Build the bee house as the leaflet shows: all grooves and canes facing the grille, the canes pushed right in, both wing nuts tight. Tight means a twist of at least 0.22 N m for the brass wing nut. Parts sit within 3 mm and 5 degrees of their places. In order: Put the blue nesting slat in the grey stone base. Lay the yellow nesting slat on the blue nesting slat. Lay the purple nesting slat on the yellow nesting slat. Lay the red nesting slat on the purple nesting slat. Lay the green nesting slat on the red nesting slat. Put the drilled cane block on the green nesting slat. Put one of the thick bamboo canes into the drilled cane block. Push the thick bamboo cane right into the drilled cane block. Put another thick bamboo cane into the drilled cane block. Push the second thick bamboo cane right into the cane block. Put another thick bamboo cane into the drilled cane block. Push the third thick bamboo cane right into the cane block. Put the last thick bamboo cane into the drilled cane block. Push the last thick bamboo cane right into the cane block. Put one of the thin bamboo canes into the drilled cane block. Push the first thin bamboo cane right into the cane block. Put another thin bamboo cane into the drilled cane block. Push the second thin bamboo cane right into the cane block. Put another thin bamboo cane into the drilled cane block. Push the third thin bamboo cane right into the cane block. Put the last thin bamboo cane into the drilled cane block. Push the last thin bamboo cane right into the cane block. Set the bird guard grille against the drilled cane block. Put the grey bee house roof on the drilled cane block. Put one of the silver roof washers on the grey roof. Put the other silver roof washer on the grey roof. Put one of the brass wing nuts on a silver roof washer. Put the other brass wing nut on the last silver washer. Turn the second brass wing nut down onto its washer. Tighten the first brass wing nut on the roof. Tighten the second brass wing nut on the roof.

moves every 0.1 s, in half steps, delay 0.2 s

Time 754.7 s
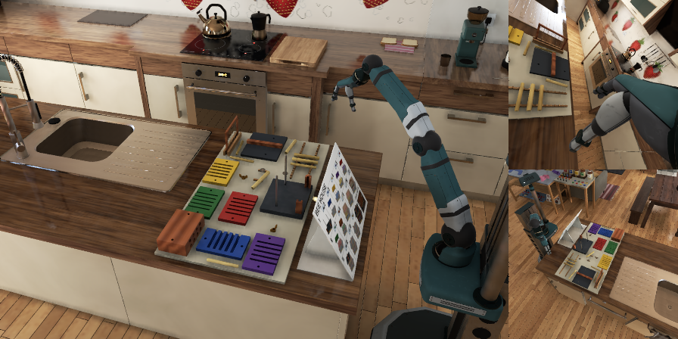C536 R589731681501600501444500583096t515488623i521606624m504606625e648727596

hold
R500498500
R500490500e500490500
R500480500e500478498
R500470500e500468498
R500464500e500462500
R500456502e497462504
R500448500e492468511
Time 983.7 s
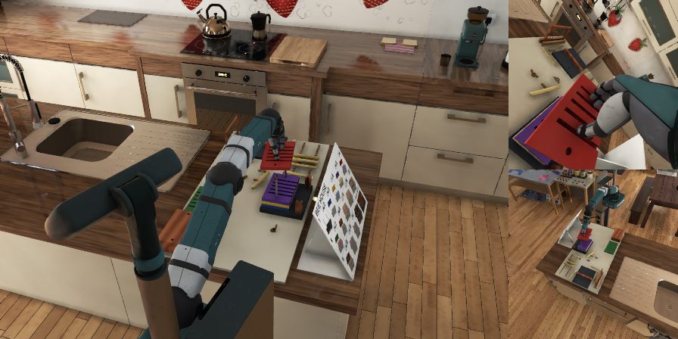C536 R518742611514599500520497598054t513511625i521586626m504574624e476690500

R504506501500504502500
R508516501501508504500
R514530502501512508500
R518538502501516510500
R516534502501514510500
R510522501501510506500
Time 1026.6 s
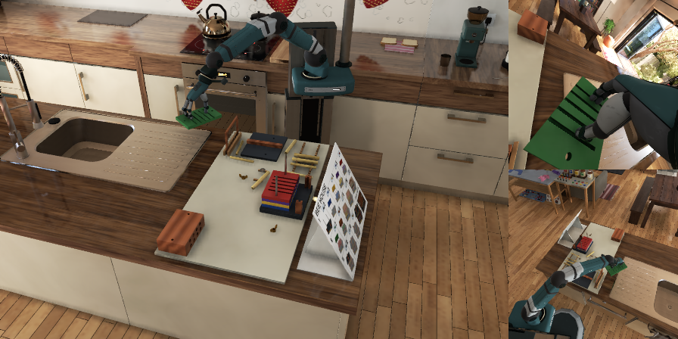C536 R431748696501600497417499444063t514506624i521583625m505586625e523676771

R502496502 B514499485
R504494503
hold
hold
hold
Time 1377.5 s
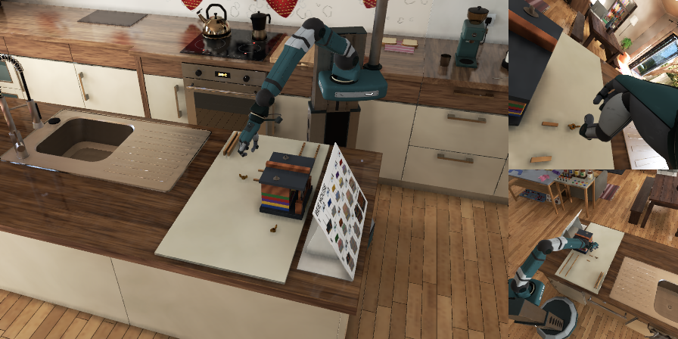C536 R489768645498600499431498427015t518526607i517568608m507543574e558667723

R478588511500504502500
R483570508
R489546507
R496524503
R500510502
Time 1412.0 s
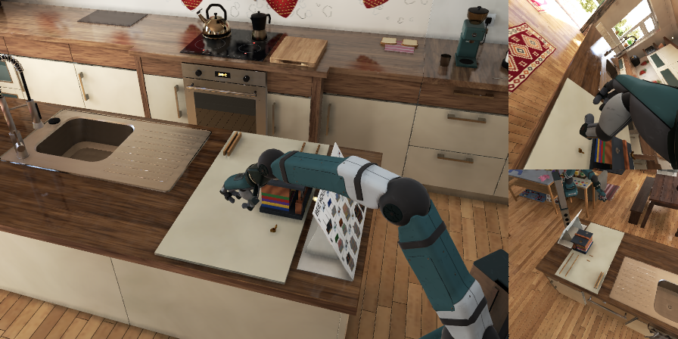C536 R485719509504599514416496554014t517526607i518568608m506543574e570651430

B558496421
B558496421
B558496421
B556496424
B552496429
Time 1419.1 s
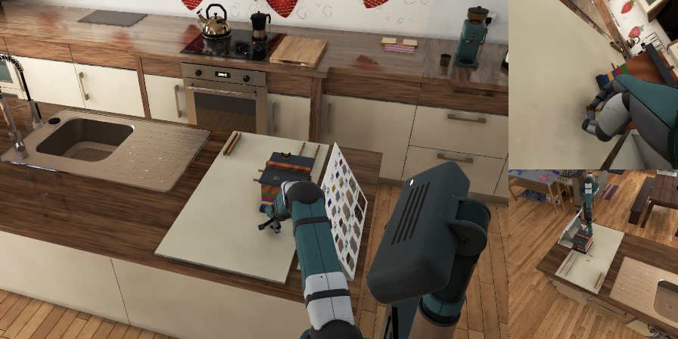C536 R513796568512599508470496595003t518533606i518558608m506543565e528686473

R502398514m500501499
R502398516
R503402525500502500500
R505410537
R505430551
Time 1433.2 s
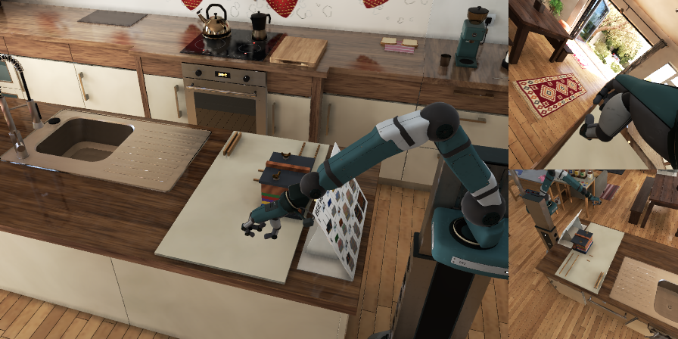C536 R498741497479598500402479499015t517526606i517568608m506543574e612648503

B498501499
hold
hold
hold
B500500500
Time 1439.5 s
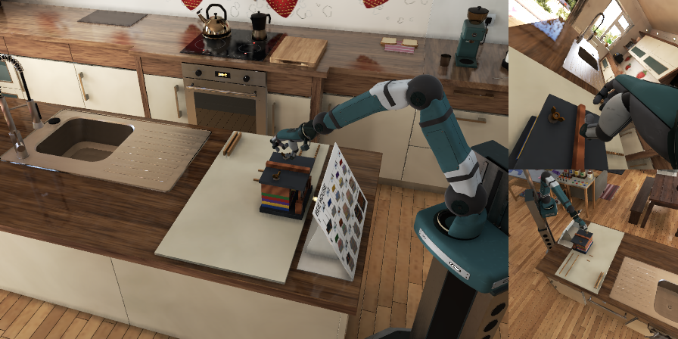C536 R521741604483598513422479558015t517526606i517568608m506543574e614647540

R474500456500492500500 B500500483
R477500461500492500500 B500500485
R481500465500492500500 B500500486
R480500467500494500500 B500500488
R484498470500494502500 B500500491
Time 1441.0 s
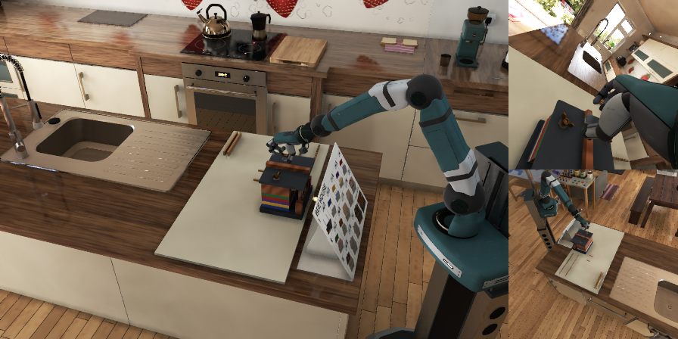C536 R518741599482598511419479555015t517526606i517568608m506543574e613646539

hold
Rt502502501i499502502m500500501
Rt523513503i499516508m499501514
Rt542531496i501543508m498524543
Rt544548483i506559496m497574546
Rt524556470i507551485m499603513
Rt498549470i508528485m500579487
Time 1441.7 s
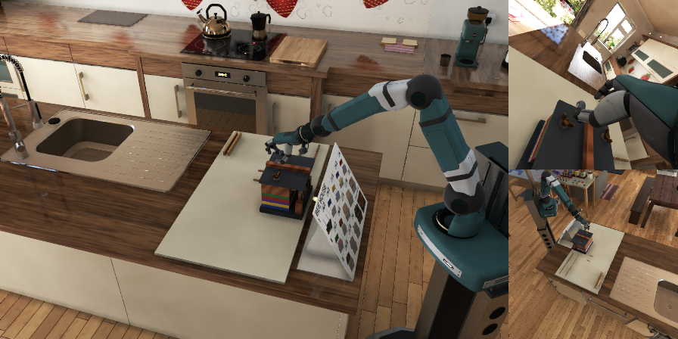C536 R518741599482598511419479555014t541538610i516588617m505546594e613646539

Rt488531479
Rt493511491i502504497m501510491
Rt498495503i495484513m500487509
Rt495479513i491451526m499436517
Rt484466514i493423522m501403489
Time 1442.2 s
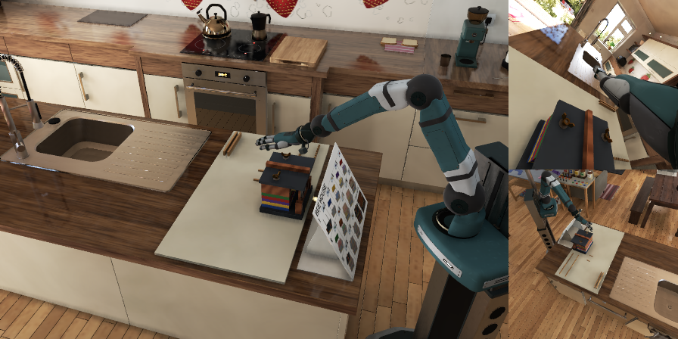C536 R518741599482598511419479555028t560602574i525640602m504649607e613646539

Rt471458504i497433509m503419455
Rt470465495i500459498m505462453
Rt480477493i500484497m502492475
Rt489487497
Rt496495498i500497499m500500498
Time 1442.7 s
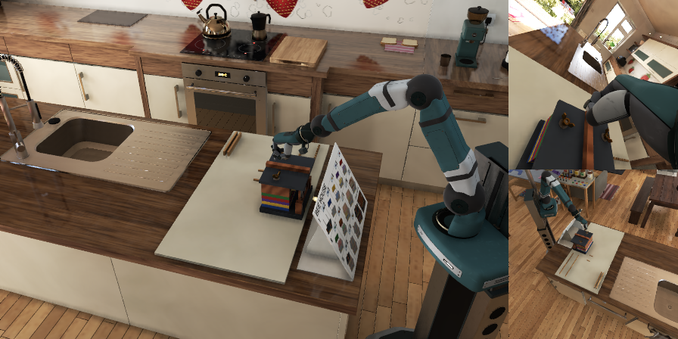C536 R518741599482598511419479555000t532557586i517557627m506544582e613646539

R500504500t498497498i501496499
R498512502i501496499
R496526503i501496499
R493542507i500499500
R493552507500500498500
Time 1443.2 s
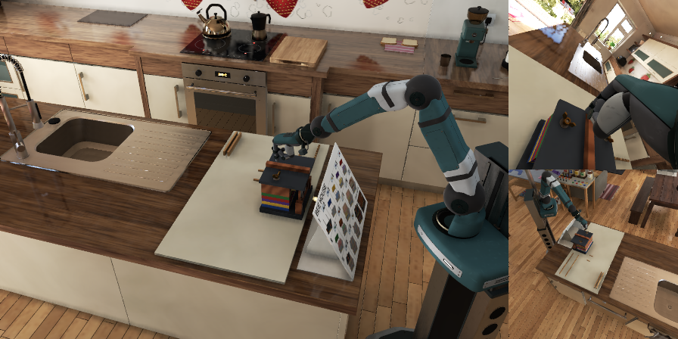C536 R517743599482598511419479555000t521544580i517548625m506544574e613647539

R495550505
R497540504
R500530502
R506518499
R521508497
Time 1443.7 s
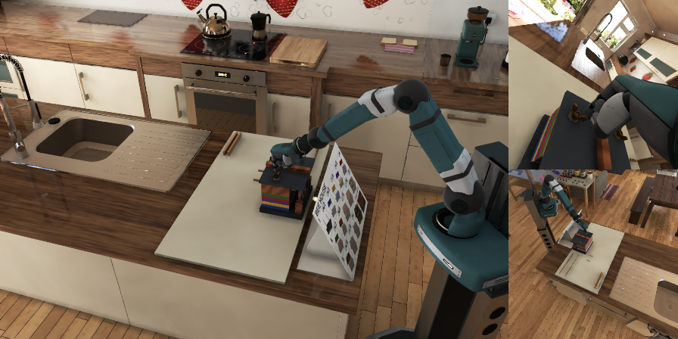C536 R516755600483598511419479555000t521544580i517548625m506544574e607652544

R527502492
R525500481
R516500472500498500500
R503500466500496500500i500496499
R490500468500494500500
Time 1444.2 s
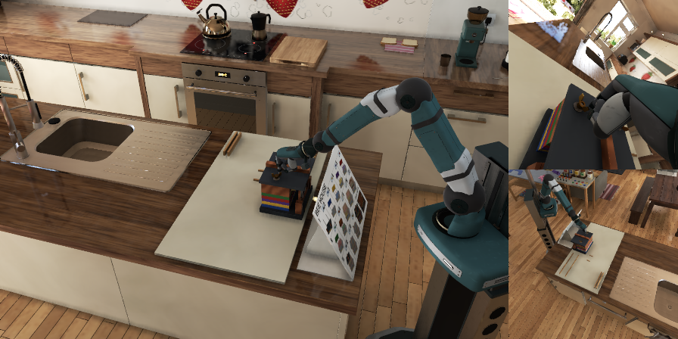C536 R521757598483598512419479555000t521544580i517551625m506544574e608651543

R479500475500494500500i501496499
R470500484500494500500
R466500495
R469500508
R473500521
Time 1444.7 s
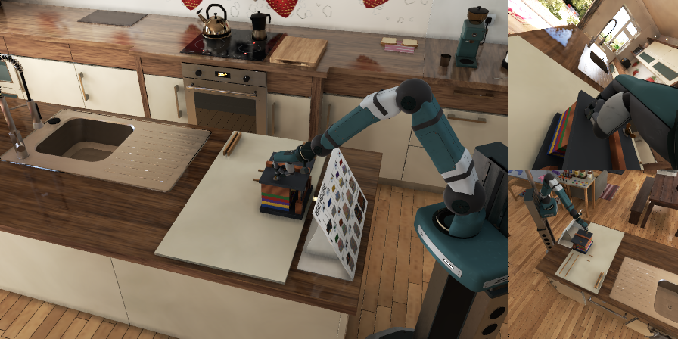C536 R517757592482598511417479551000t521544580i518545624m506544574e607650541

R482500528500502500500
R496500532500504500500i499502501
R510500532500506500500i499503501
R523500527500506500500i499504501
R530502518500506500500i499505502
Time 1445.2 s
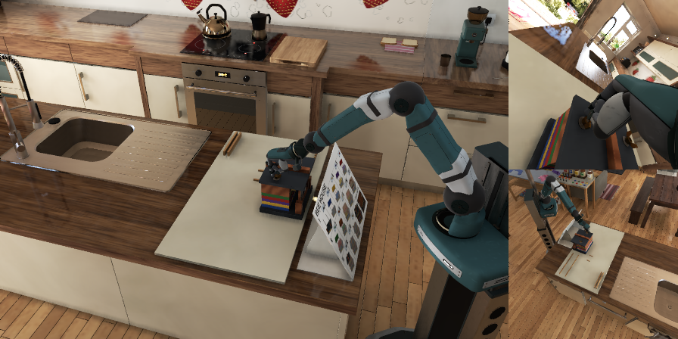C536 R512757597483598511417479552000t521544580i518544623m506544574e604654543

R536502505i499502501
R534500490i499500500
R527500479i500499500
R518502472500498500500i500497499
R504500468500496500500
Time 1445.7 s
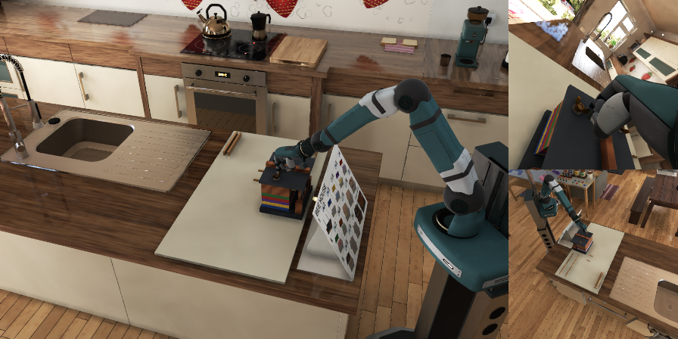C536 R520757599483598512419479555000t521544580i517551626m506544574e607652544

R492500469500494500500i501494498
R479500473500494500500
R470500482500494500500i500497499
R465500493i500497499
R467502508i500498499
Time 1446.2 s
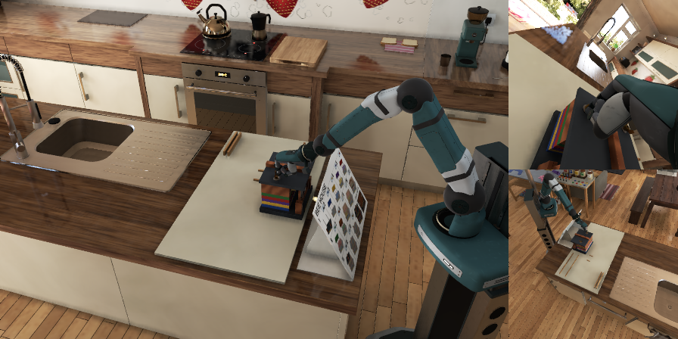C536 R520757593482598511418479552000t521544580i517548624m506544574e608650541

R473500521
R484500528500502500500i499502501
R496500532500504500500i499504502
R508500531500506500500i499506502
R521500527500506500500i499506502
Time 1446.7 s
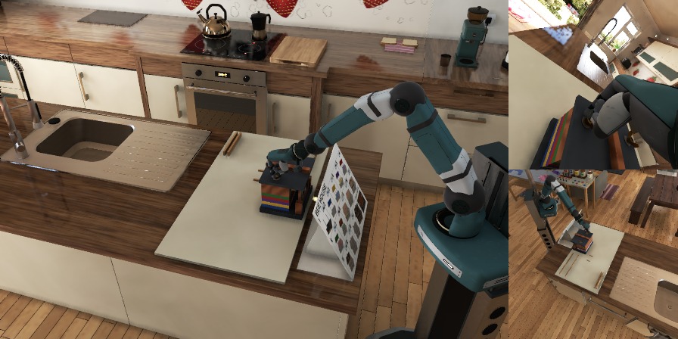C536 R512757596482598511417479552000t521544580i518541622m506544574e604653543

R530502520500506500500i499505501
R535502509i499505501
R535500493i499505501
R529500480i499505501
R518500472500498500500i499504501
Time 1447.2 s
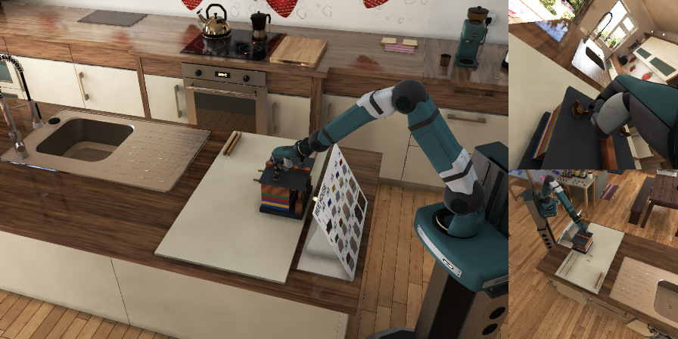C536 R518757600483598512419479555000t521544580i517548624m506544574e606653544

R505500466500496500500
R492502467500494500500
R479500473500494500500i499501500
R472500482500494498500i499501500
R467500493i499502501
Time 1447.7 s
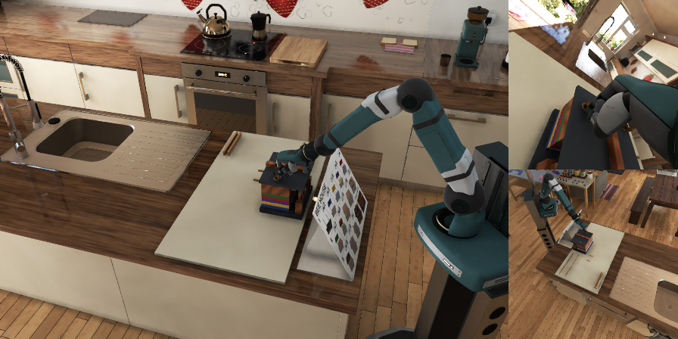C536 R520757593482598511418479553000t521544580i517550625m506544574e608650541

R467500508500498500500
R471500520i499504501
R482500528500502500500i499503501
R494500531500506502500i499503501
R508500531500506502500
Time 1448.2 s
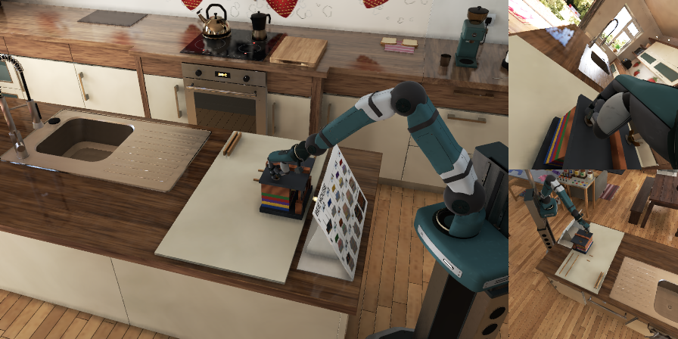C536 R513757594483598511416480551000t521544580i518546624m506544574e604653542

R521500527500506500500i499503501
R528500518i499505501
R533502507500504500500
R533502494i499501500
R529500482i500498500
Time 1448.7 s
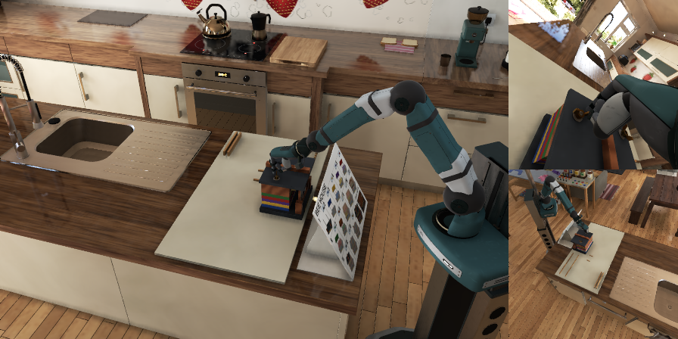C536 R516757600483598512419479555000t521544580i517551625m506544574e605653545

R520500472500498500500i500496499
R506500469500494500500
R492500469500494498500i501493498
R482500471500494498500i501492497
R472500480500494500500i501492497
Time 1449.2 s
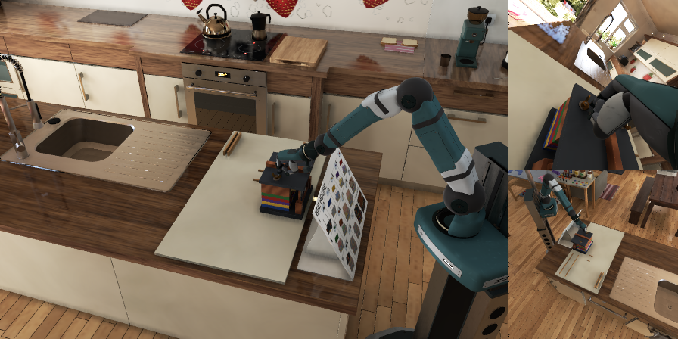C536 R521757595482598512418479554000t521544580i516553626m506544574e608650542

R465500491500496500500
R465502505
R471502518
R482500526500502500500i500500501
R496500530500504500500
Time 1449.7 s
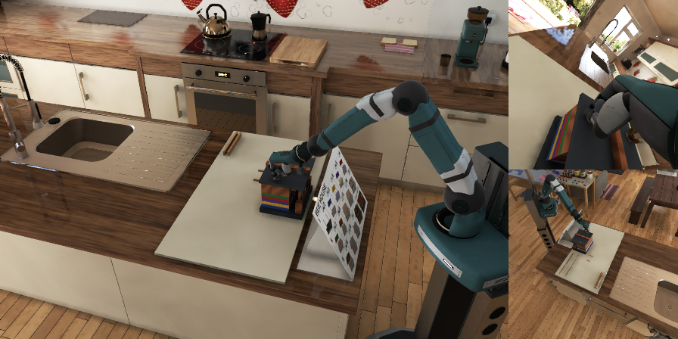C536 R515757592482598511416479551000t521544580i518543622m506544574e605652542

R504500527500504502500i500501500
R506500517i500501500
R503498506i499503501
R502494502500500500500
R500488502
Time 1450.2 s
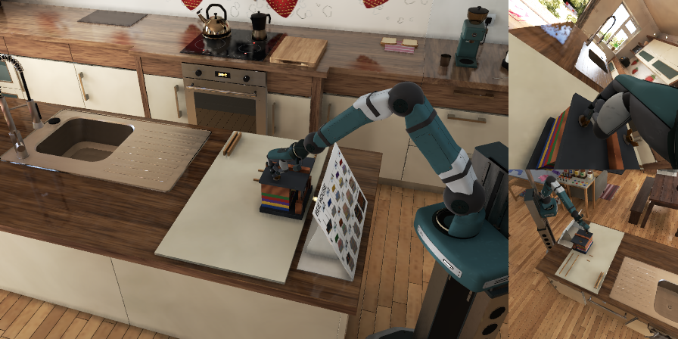C536 R513758597482598511418479553000t521544580i519540621m506544574e604654544

R500480502
R500476500
R500476500
R502480500
Ri500502501
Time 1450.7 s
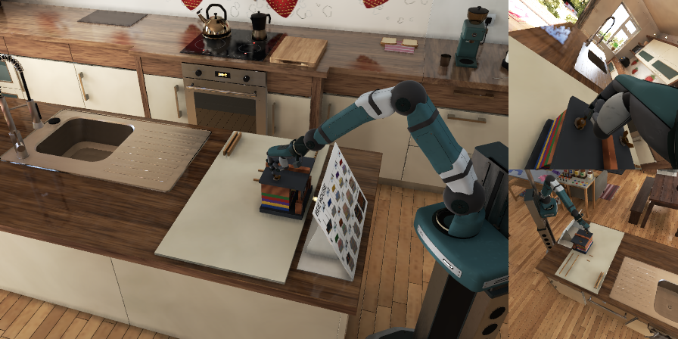C536 R513754598482598511418479553000t521544580i518543622m506544574e605653543

hold
hold
Ri499502501
R502498502
R505494511500502500500i499502501
R510488528500504500500
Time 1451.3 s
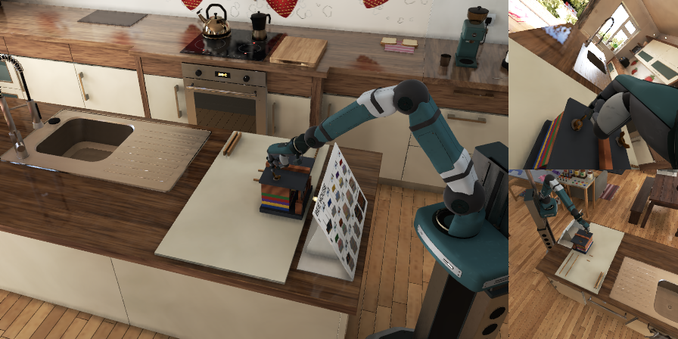C536 R513752598482598511418479553000t521544580i518546624m506544574e606652542

R520478547500508500500
R527478566500512500500
R534486579500514500500
R535500583500514500500
R532516579500514500500
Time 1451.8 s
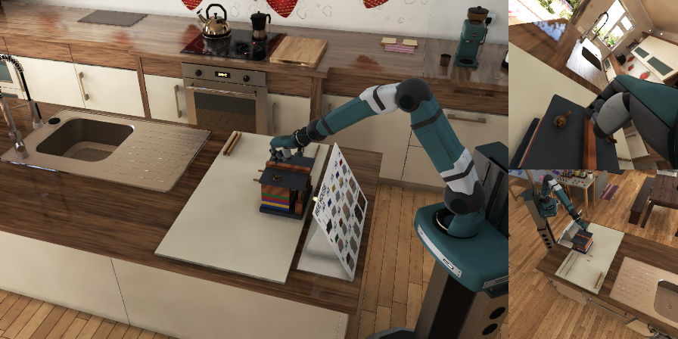C536 R517748607483598512421479558000t521544580i517547624m506544574e608651545

R528522562500510500500
R518516543502506500500
R511508524502504500500
R507504511
hold
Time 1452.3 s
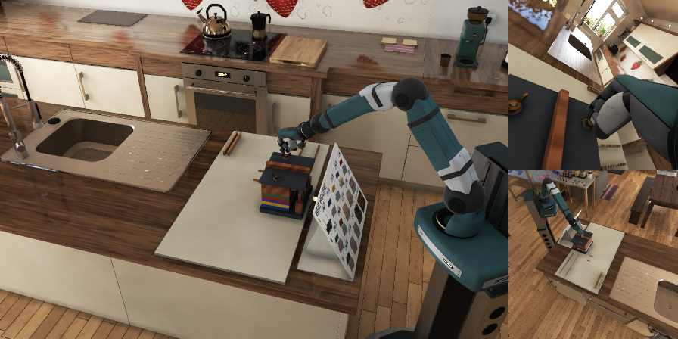C536 R524751624485598514428479566000t521544580i517547624m506544574e608655552

R502500500
hold
hold
R502508500
R502516500
R502522500
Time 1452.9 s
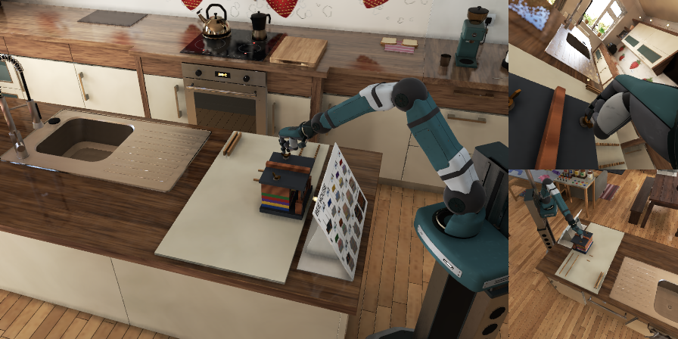C536 R525752626485598514428479566000t521544580i517547624m506544574e609655553

R500522502
R493514509
R485506520500502500500
R492502527
R504500531500504500500
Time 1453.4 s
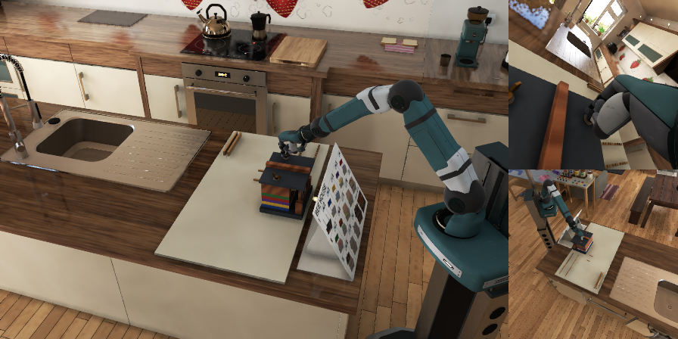C536 R524756627485598515428479566000t521544580i517547624m506544574e607658555

R516500528500506500500
R527500522500506500500i499503501
R533500510500506500500i499504501
R535500497
R530500484
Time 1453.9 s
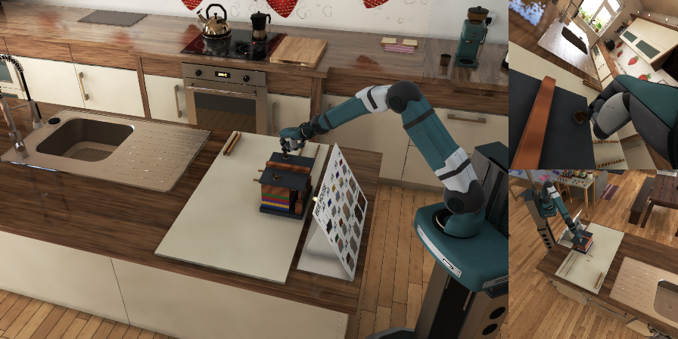C536 R526757633486598515431479569000t521544580i517547624m506544574e607660558

R524500475i500501501
R510500469500498500500
R496500467500496500500i500499500
R484500472500494500500i501495499
R473500478500494500500i501494498
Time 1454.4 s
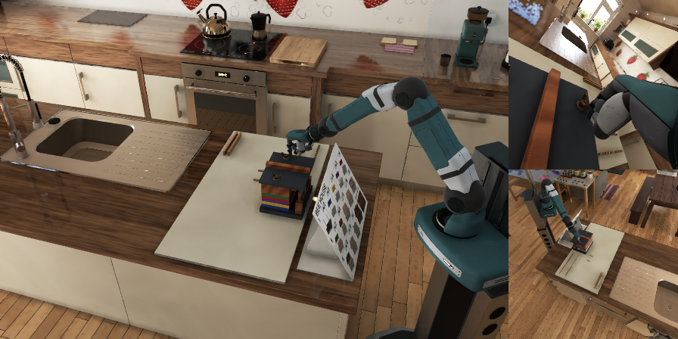C536 R532757628485598515431479570000t521544580i517553626m506544574e610656555

R467500490500494500500i501497499
R466500501i500501500
R470500514i500501500
R478500525
R490500531500502500500i499505502
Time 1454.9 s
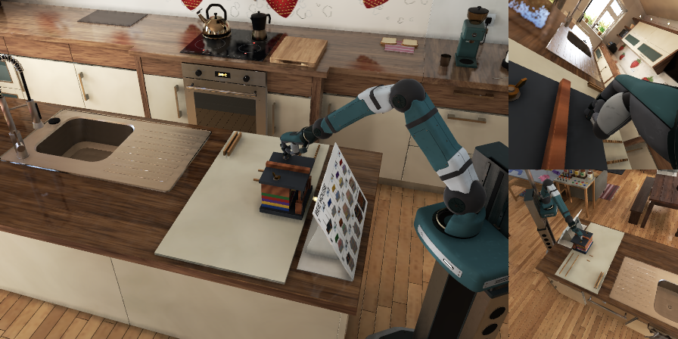C536 R525757626485598514428479567000t521544580i518544623m506544574e608657554

R502500533500504500500i498507502
R516500530500506500500
R527500524500506500500i499504501
R535500511i499504501
R536500499500504500500i499505501
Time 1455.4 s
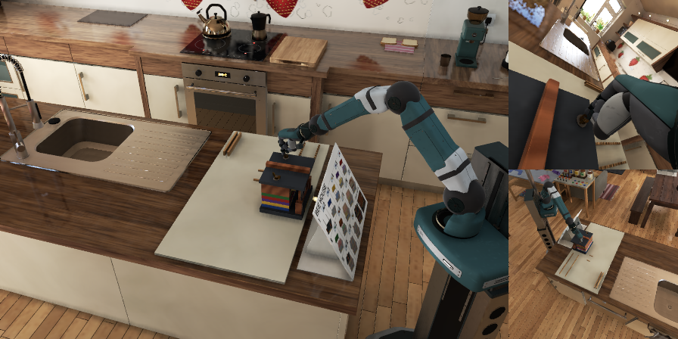C536 R525757633486598514430480569000t521543580i518546624m506544574e606660557

R530500486i499505502
R524500475500500500500i499505501
R512500469500498500500i500501500
R498500467500496500500i500496499
R486500470500494500500
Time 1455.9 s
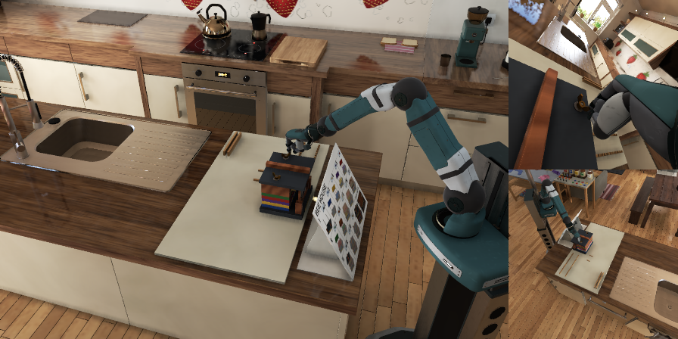C536 R532757630485598515432479570000t521544580i516555626m506544574e610657556

R475500476500494500500i501493498
R465500487500494500500
R464500501
R468500514i500498499
R477500523
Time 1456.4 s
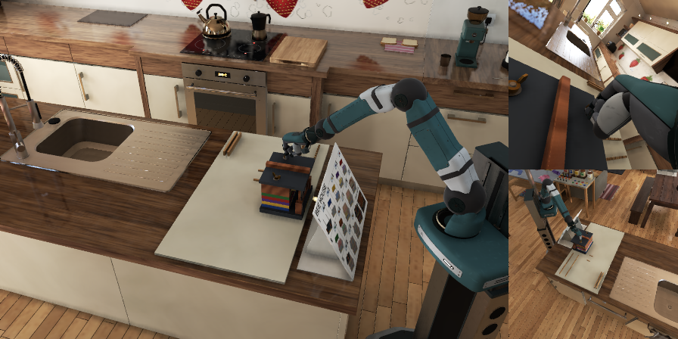C536 R528757625485598514429479567000t521544580i517548624m506544574e609656554

R488502531500502500500
R502502533500504500500
R514500530500506500500i499504502
R525500524500506500500i499505502
R535500513
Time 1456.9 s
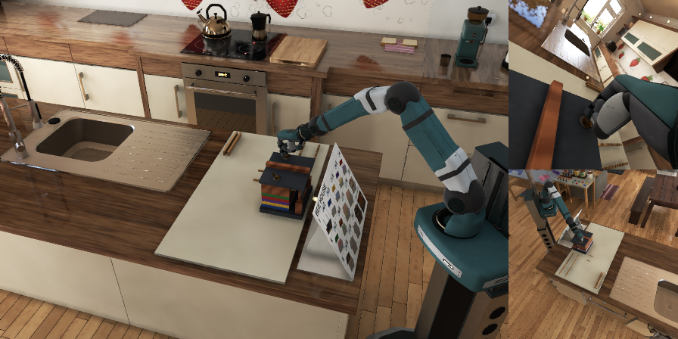C536 R523757631485598514430480568000t521544580i518542622m506544574e606660557

R538502503500504500500i499504502
R534500488i500501501
R524500473500500500500i500499500
R510500467500496500500i500500499
R498502467i500498499
